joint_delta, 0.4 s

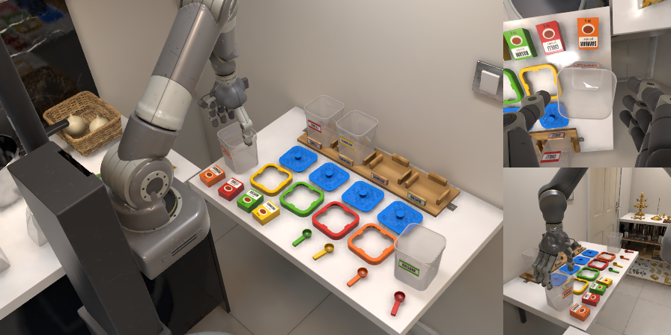R joints 1 41 36 110 -48 47 -35, 511 236 149, 0 0 -100, 18 98 0, 117, tips 0 -71 176, 30 70 178, 0 69 178, -30 70 178. Torso joints 907. Camera -301 -829 1193, 46 58 -67, 71 -70 -11

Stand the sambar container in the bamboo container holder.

R488521484499488475518501t500500500i500500500m500500500r500500500
